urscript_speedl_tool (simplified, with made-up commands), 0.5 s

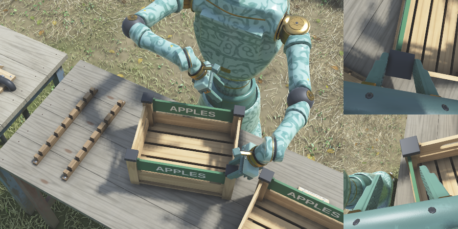R 160 1281 991, 62 77 -11, -18 1 -98, 64. L 189 1336 689, -52 85 10, 19 0 98, 42. Base. Camera 1553, -1 82 57, 100 2 0

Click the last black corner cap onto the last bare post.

right: speedl(in_tool([0.000, 0.000, 0.000, 0.00, 0.00, 0.00]), a=5)
right: rq_move(107)
left: speedl(in_tool([-0.011, 0.000, 0.019, 0.00, 0.00, 0.00]), a=5)
left: rq_move(180)
set_base([0.000, 0.000, 0.000])
